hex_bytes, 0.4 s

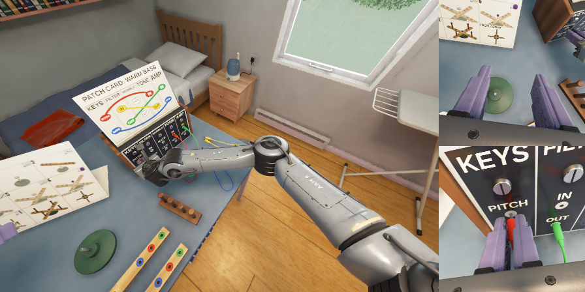R -331 578 336, -64 55 53, 64 0 77, 11. L -432 333 28, -24 77 59, 92 -1 38, 50. Base. Camera 688, 0 81 59, 100 0 0

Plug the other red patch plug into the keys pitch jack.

8888158A57E97F680EFFF8008008008008008007767FC7FF7FF
